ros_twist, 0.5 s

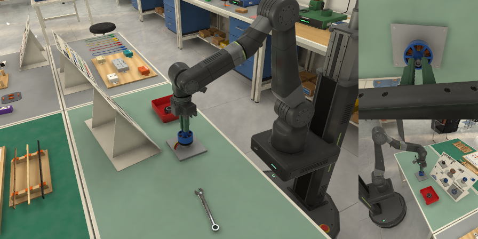R 519 -77 98, 0 0 -100, -20 98 0, 12. Camera 834 759 749, -28 -78 -56, -92 38 -7

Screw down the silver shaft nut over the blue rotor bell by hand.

twist: {linear: {x: 0.000, y: 0.000, z: 0.000}, angular: {x: 0.00, y: 0.00, z: -2.01}}
gripper: {position: 0.000}
